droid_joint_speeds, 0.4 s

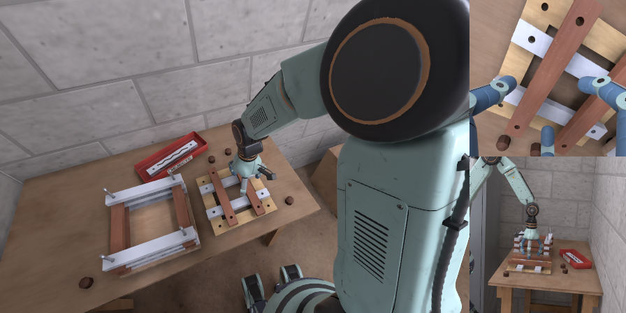R joints -12 16 121 -3 33 -85, 377 83 88, 1 1 -100, -15 99 0, 80, tips 0 -49 147, 41 24 146, -41 24 147. Torso joints 242. Base. Head -13 53. Camera 47 194 681, 59 -13 -80, -22 -98 0

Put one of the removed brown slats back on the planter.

[0.01, 0.01, 0.00, 0.00, -0.01, -0.01, 0.48, 0.000, 0.015, 0.000, -0.013, -0.008, 0.000, 0.012, -0.008, 0.000, 0.000, 0.000, 0.000, 0.000, 0.00, 0.00]
